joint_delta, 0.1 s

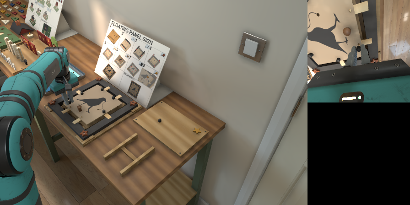R joints 18 9 98 0 73 -39, 703 -208 874, 0 0 -100, -35 94 0, 13. Base. Camera -246 -197 1642, 68 -31 -67, -41 -91 0

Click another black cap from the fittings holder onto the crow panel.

R499503516500480501487 B500500500
